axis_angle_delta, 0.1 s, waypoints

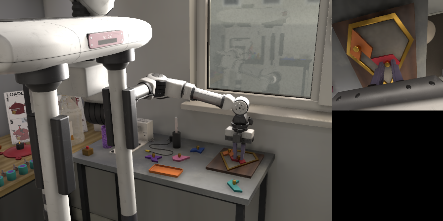R 681 -354 38, 0 0 -100, -3 -100 0, 19. Base. Camera -652 -672 651, 86 42 -29, 44 -90 -2

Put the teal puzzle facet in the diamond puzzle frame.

position: -0.3 0.0 2.3; rotation: -0.35 0.94 0.04 0.5; gripper: 2.6
base: 0.0 0.0 0.0
